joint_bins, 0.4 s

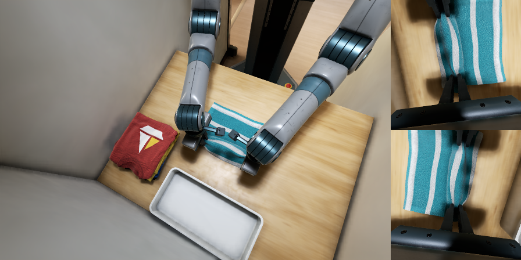R joints 23 0 -11 74 7 -99 -70, 592 -157 25, -5 5 -100, 99 -15 -6, 13. L joints 32 -6 -26 59 13 -93 -73, 613 30 25, -7 -4 -100, -99 15 6, 11. Torso joints 920. Camera 789 -23 812, -27 -21 -94, -31 94 -12

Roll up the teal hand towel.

127 128 128 129 128 127 129 13 128 128 128 129 128 127 128 12 128
